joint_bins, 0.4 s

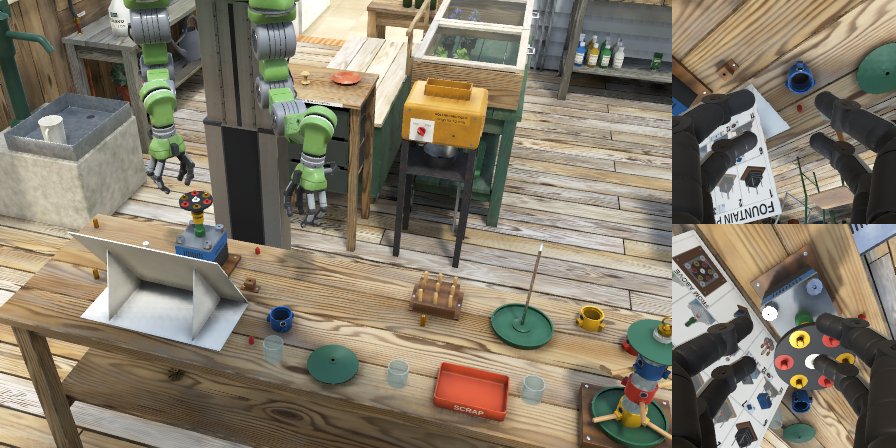R joints -31 -15 87 49 108 164 -13, 438 23 294, 2 4 -100, -87 50 0, 46, tips 18 -30 147, 18 32 147, -18 32 147, -18 -32 147. L joints 35 -4 79 45 128 153 -39, 488 422 297, 17 -12 -98, 58 81 0, 44, tips 18 30 146, 18 -30 147, -18 -29 146, -18 30 147. Torso joints 798. Base. Camera 1809 887 1270, -78 -22 -58, -28 96 1

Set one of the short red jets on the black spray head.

173 87 105 175 193 63 143 89 128 128 128 128 127 128 128 127 127 128 128 128 128 129 130 125 127 130 126 89 128 128 128 128 128 128 128 128 128 128 128 128 125 128 128 128
